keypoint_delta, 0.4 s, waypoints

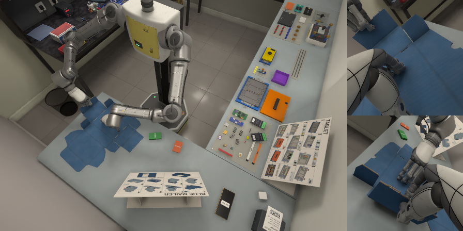R -588 989 641, -2 100 1, 77 3 -63, 0, tips 19 43 122, 20 57 123, 7 48 69, -11 45 61. L -428 1075 526, -4 100 1, 79 4 -61, 104, tips 9 11 132, 25 -112 135, 6 -113 136, -11 -113 131. Base. Camera 1092, 0 87 49, 100 0 0

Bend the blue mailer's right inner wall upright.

R528486476481497515481501515t500513494i502488493m500500499r500501500 L498519500498497507515503492t501495501m495498502 B500500500
